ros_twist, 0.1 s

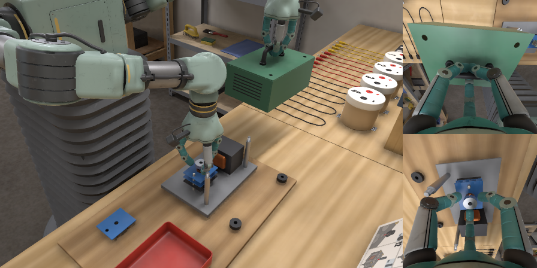R 503 7 104, 0 0 -100, -82 57 0, 36, tips 0 -26 147, 22 13 146, -23 13 147. L 501 316 295, 0 0 -100, 50 -86 0, 0, tips 0 4 146, 5 -5 146, -5 -4 147. Base. Camera 869 -458 632, -50 63 -60, 77 63 2

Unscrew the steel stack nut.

right_twist: {linear: {x: -0.004, y: 0.002, z: -0.004}, angular: {x: 0.00, y: 0.03, z: -2.06}}
right_gripper: {position: 0.036}
right_thumb: {thumb_x: 0.000, thumb_y: 0.000, thumb_z: 0.000}
right_index: {index_x: 0.000, index_y: 0.000, index_z: 0.000}
right_middle: {middle_x: 0.000, middle_y: 0.000, middle_z: 0.000}
left_twist: {linear: {x: 0.000, y: 0.000, z: 0.000}, angular: {x: 0.00, y: 0.00, z: 0.00}}
left_gripper: {position: 0.048}
left_thumb: {thumb_x: 0.000, thumb_y: 0.000, thumb_z: 0.000}
left_index: {index_x: 0.000, index_y: 0.000, index_z: 0.000}
left_middle: {middle_x: 0.000, middle_y: 0.000, middle_z: 0.000}
cmd_vel: {linear: {x: 0.000, y: 0.000}, angular: {z: 0.00}}
